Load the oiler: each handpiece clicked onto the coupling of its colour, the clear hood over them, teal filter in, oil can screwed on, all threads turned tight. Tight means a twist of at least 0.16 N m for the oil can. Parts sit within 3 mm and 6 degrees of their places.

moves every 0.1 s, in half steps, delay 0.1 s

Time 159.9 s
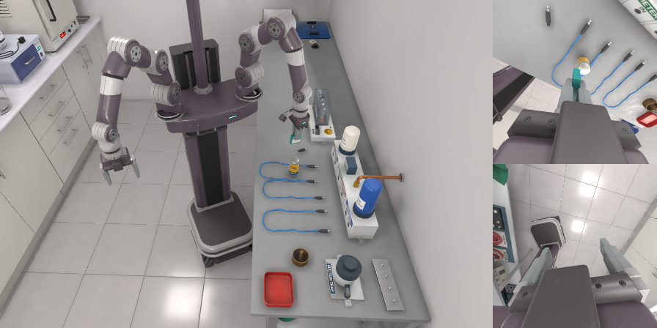C545 R379736461501600500407501462094e397628507 L555748539499600499538499408013e529629556

L574500608503436499500
L573500610503436499500
L573498610503438499500
L571500610503440499500
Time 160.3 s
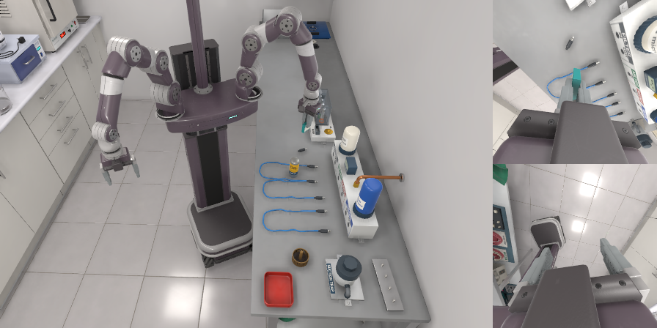C545 R379736461501600500407501462094e397628507 L570749561499600499575500434013e537629569

L571502610504442499500
L571506612504446499500
L569512611503450499500
L564528607503454499500
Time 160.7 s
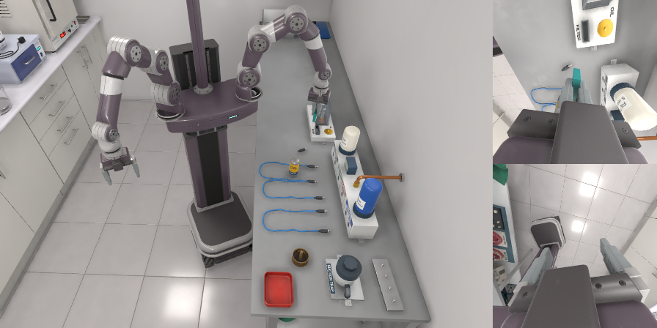C545 R379736461501600500407501462094e397628507 L584749584499600499595500468013e545633581

L558546599503458499500
L541576568503470499500
L520598534503482499500
L507596511
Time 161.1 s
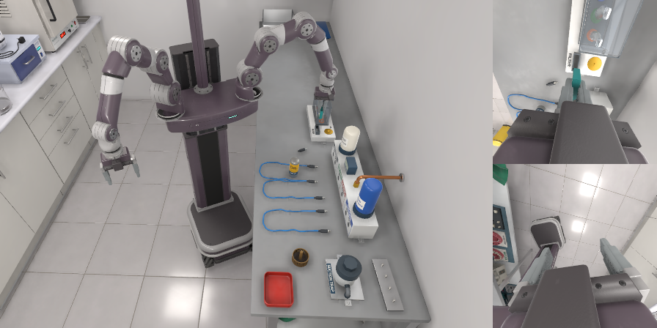C545 R380735461501600500407501462094e397628507 L594762601499600499600501493013e556643592

L501580503
L497558501
L497538501
L497518501
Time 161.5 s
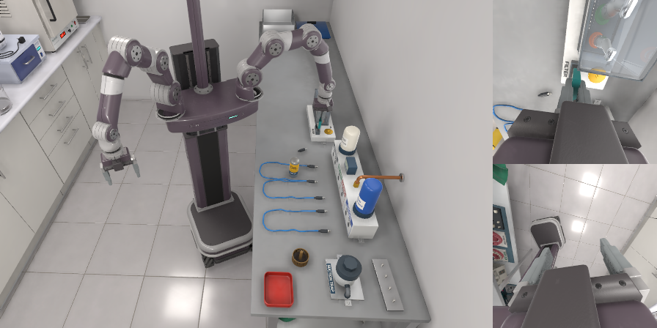C545 R380735461501600500407501462094e397628507 L594777601499600500600501495013e563656595

hold
hold
L500498500
hold
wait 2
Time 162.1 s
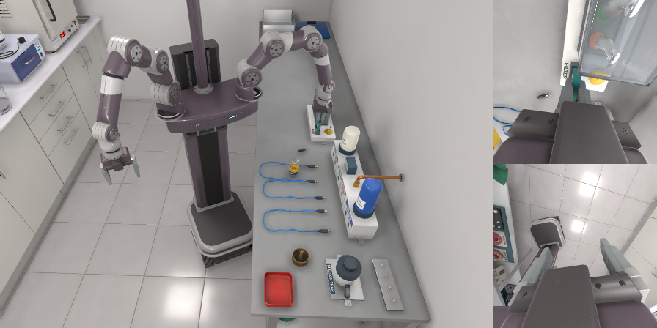C545 R380735461501600500407501462094e397628507 L594778601500600500600500495013e564658595

hold
hold
hold
L496498499
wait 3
L496500499
L494502500500498500500
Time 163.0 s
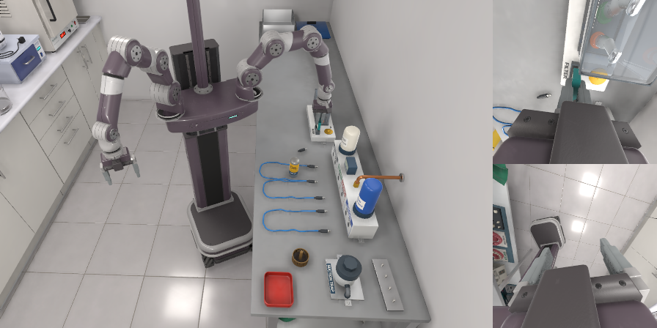C545 R380735461501600500407501462094e397628507 L594778601500600500600500495013e564658595

L494506500
L496508501
L497510501
L497510501
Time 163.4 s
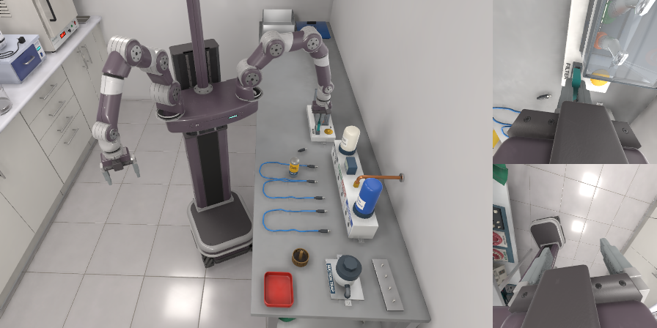C545 R380735461501600500407501462094e397628507 L593780601499600500600501496013e565660595

L498510499
L498510499
L498510499498500499500
L498510499
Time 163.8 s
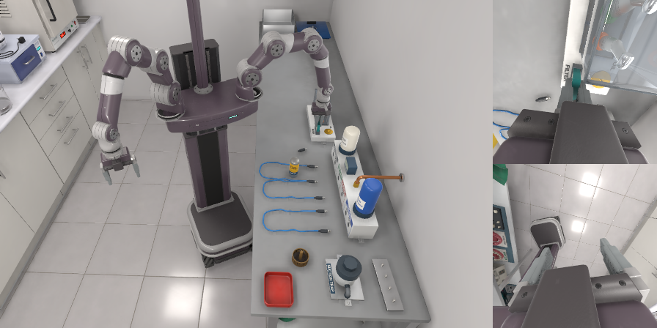C545 R380735461501600500407501462094e397628507 L593783601500600500600500496013e565662595

L498510499
L498510499
L498510499
L498510499
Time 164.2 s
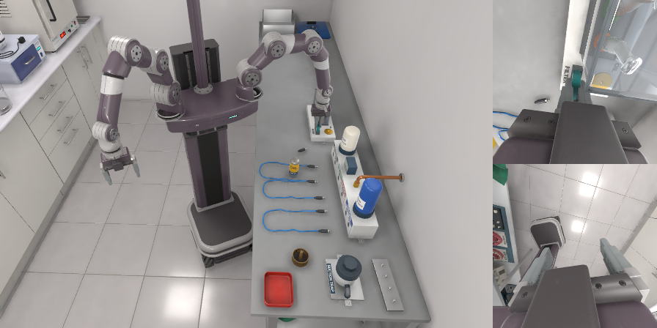C545 R380735461501600500407501462094e397628507 L593785601500600500600500496013e566663595

L498510499
L498510499
L498498499
hold
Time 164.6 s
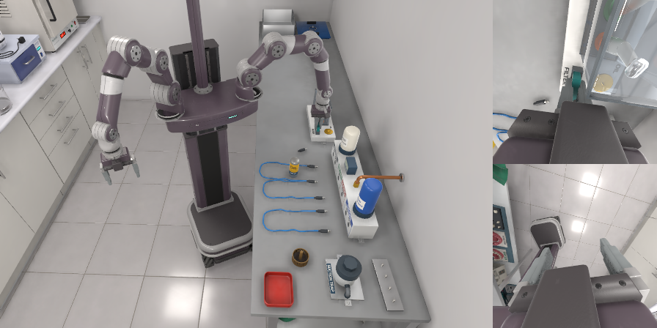C545 R379736461501600500407501462094e397628507 L593786601500600500600500496013e566665595

hold
hold
hold
hold
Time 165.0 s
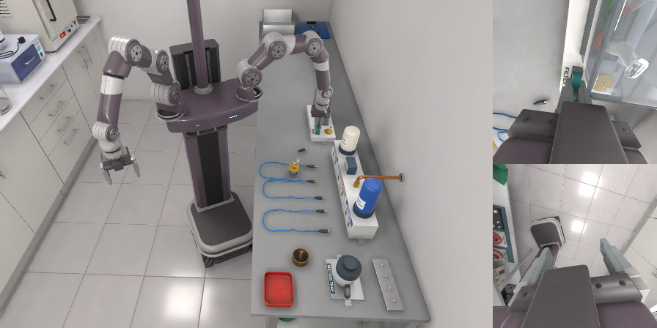C545 R380735461500600500407501462094e397628507 L593786601500600500600500496013e566664595

L498498499500500500514
hold
hold
hold
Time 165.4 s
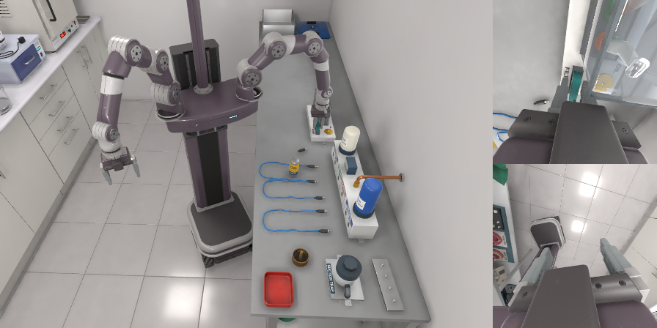C545 R380735461501600500407501462094e397628507 L593786601500600500600500496027e566664595

hold
L500482500
L498460499500500500537
L498430499
L496408499500498500500
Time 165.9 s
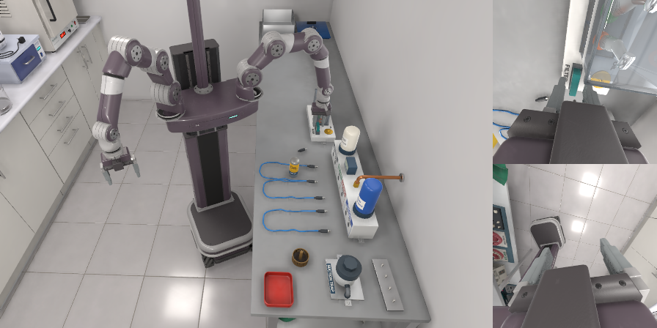C545 R380735461500600500407500462094e397628507 L593781601500600500600500496051e565661595

L487400481500494500500
L476406458500492500500
L463428433499488502500
L452450415499486502500
